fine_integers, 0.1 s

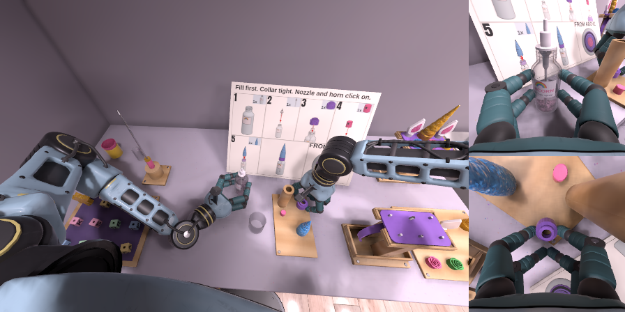R 425 -121 25, 0 0 -100, 59 80 0, 26, tips 19 -21 130, 19 21 131, -19 6 126, -19 -6 125. L 406 86 47, 89 -44 -15, -44 -90 0, 33, tips 19 24 131, 19 -26 131, -19 -26 131, -19 25 131. Base. Head 17 52. Camera 125 22 559, 59 18 -79, 29 -96 0
42481,-12096,2501,9834,29830,9,2560,1857,-2113,13009,1857,2067,13064,-1857,643,12562,-1857,-559,12543,40613,8593,4663,21239,-4970,18304,3322,1879,2388,13064,1857,-2554,13098,-1857,-2625,13088,-1857,2513,13055,0,0,0,2953,9051

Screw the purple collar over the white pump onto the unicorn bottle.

42487,-12114,2503,9835,29832,8,1066,1857,-623,12538,1857,-230,12166,-1857,-43,12352,-1857,39,12237,40643,8586,4528,21283,-4958,18253,1834,1871,420,12399,1957,637,11701,-1807,719,11588,-1757,-685,11563,-5,-14,-1,2944,9043
